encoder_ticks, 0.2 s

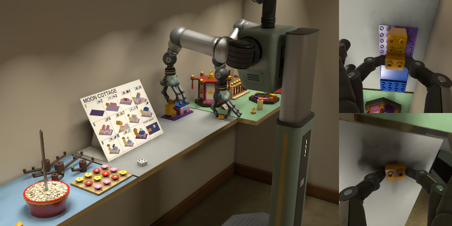R joints 97 34 -126 126 -61 -11 -17, 357 -170 802, -5 -1 -100, -97 -25 5, 33, tips 0 -26 145, 23 99 132, 0 24 147, -23 103 129. L joints 99 -6 -120 59 -69 26 -26, 598 -23 882, -5 0 -100, 100 -3 -5, 26, tips 0 22 144, 23 -78 145, 0 -22 145, -23 -78 145. Torso joints 724. Base. Camera -741 1928 1603, 54 -78 -32, -82 -57 0
3150,2431,610,3483,1359,1922,1853,33,0,-26,145,23,99,132,0,24,147,-23,103,129,3170,1984,685,2714,1267,2340,1756,26,0,22,144,23,-78,145,0,-22,145,-23,-78,145,724,0,0,2048

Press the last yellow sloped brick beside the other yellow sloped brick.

3151,2430,610,3483,1359,1922,1853,14,0,-21,145,23,103,129,0,18,147,-23,102,129,3170,1984,685,2716,1266,2339,1758,25,0,22,143,23,-77,145,0,-21,146,-23,-78,145,724,0,0,2048
